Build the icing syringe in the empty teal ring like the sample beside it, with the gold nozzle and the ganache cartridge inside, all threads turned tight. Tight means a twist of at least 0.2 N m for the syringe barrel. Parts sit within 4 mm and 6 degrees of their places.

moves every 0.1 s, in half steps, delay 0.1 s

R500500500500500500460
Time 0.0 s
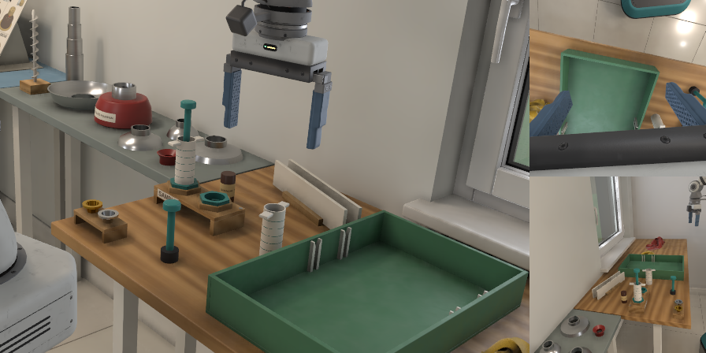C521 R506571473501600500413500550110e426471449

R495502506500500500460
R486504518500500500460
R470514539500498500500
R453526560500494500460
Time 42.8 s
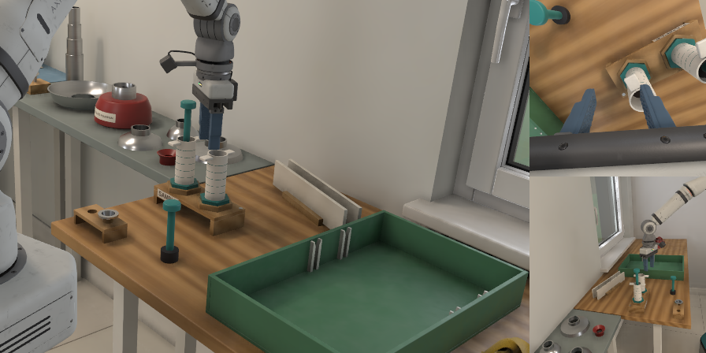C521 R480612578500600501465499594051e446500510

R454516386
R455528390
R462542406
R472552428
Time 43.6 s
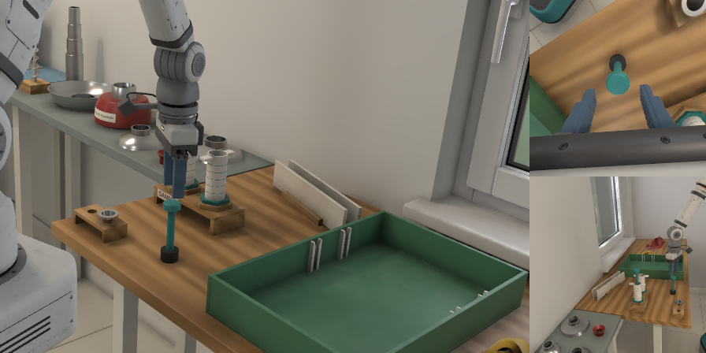C521 R469626551500600501466499594051e443492502

hold
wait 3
R500500500
R501500502
hold
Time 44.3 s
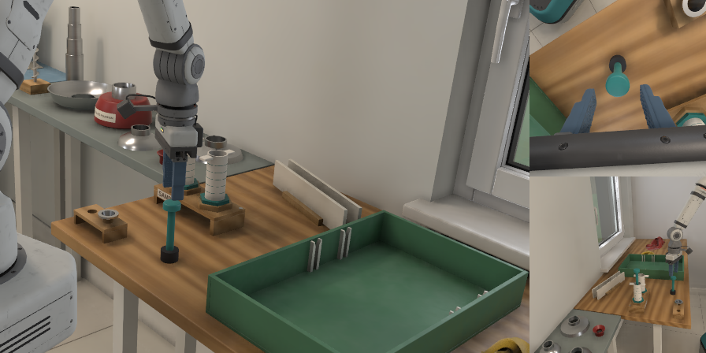C521 R469626551500600501465499594051e443492502

hold
hold
R499508498
R499518498
R499530498
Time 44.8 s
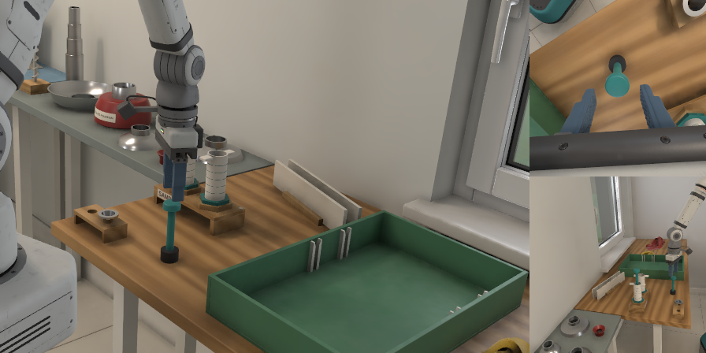C521 R469628551500600501465499594051e444493503

R500536500
R499532498
R500520500
R499510498
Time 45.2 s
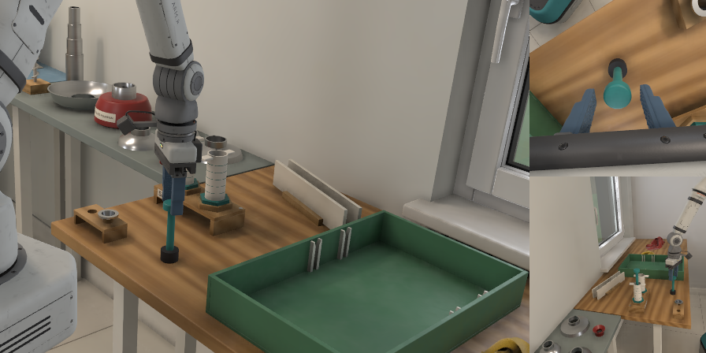C521 R469634551500600501465500594051e445497506

R500502500
hold
hold
R500500500500500500475
hold
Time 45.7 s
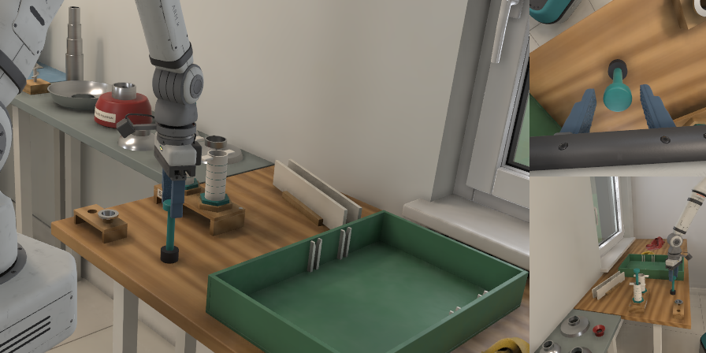C521 R469634551500600501465499594051e446497507

hold
hold
hold
hold
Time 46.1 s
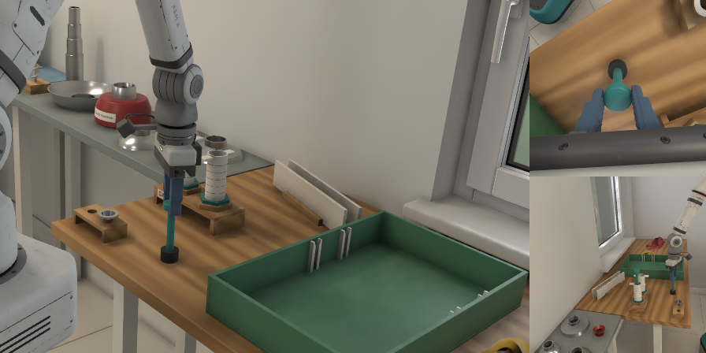C521 R469634551500600501465499594031e446497507

R500492500
R500480500
R506460505
R519436515
R535418531
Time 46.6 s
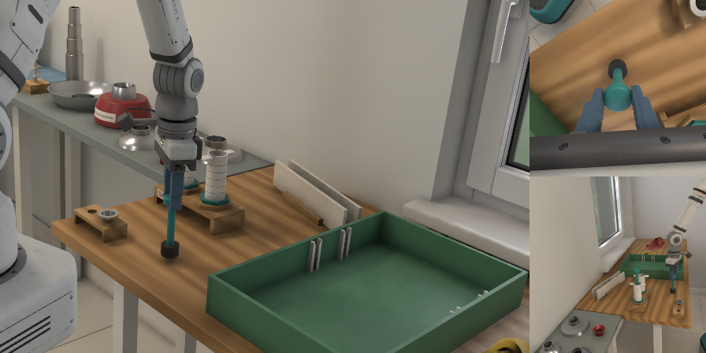C521 R470629551500600501465499594031e444494503

R547408550
R550406565
R551406575
R546410581
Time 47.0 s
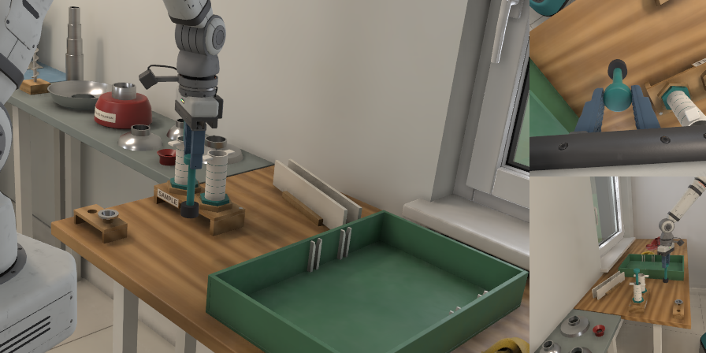C521 R478612560500600501465499594031e444491500

R538414587
R528422595
R519430599
R510450591
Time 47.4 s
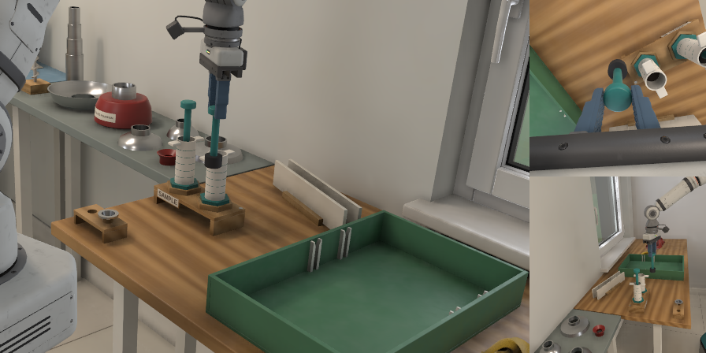C521 R486594578500600500465500594031e446496505

R501478576
R497502551
R497520525
R499520506
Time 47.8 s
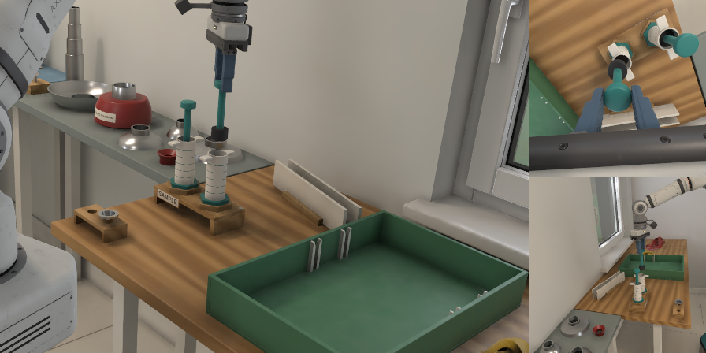C521 R487588594500600500465500594031e447504514

R500512500
hold
hold
hold
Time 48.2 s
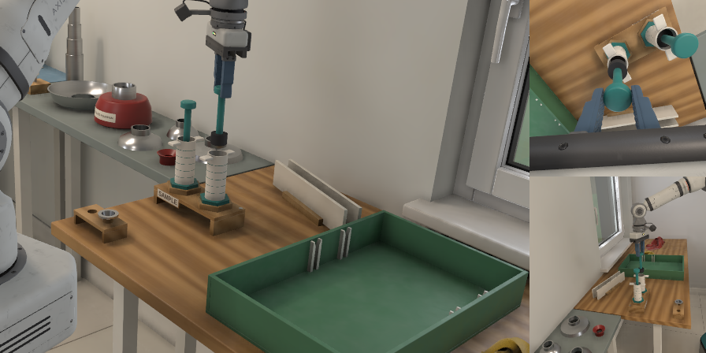C521 R487591595500600501465499594031e447506515

R500508500
R500518500
R500526500
R499526498
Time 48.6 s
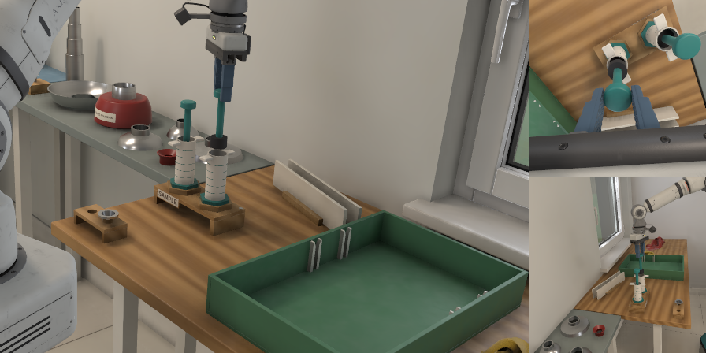C521 R487594595500600501465499594031e448507516

R499532498
R500536500
R500538500
R500532500
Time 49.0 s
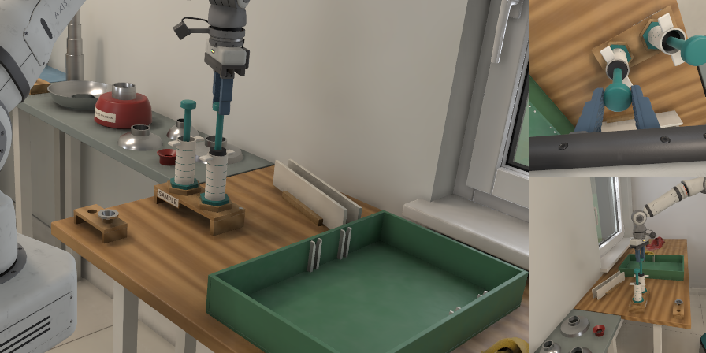C521 R487601595500600501465499594031e448509517

R499522498
R499514498
hold
hold
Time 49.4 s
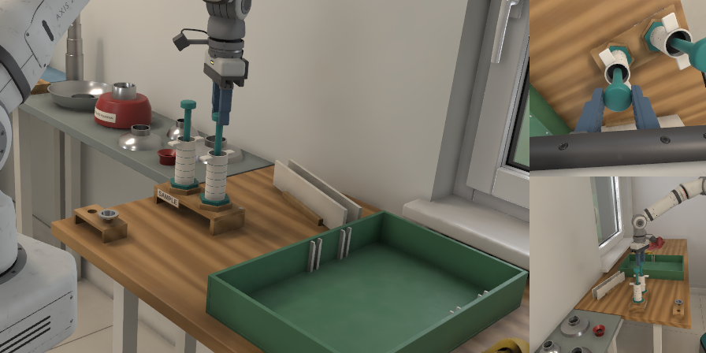C521 R487604595500600501465499594031e449510518

R500500500500500500513
hold
hold
hold
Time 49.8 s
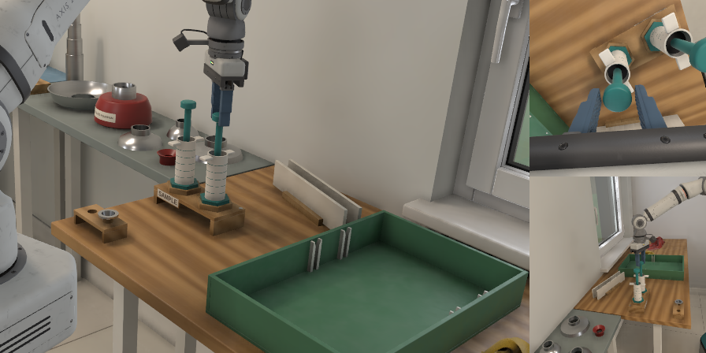C521 R487605595500600501465499594044e449510518

R500498500500500500526
R500490500
R500478500
R500458500
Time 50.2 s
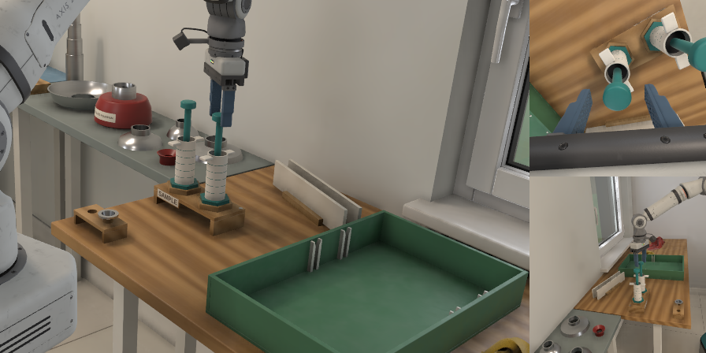C521 R487603595500600501465499594066e449510518

R500442500
R502432499
R502434499
R499450498
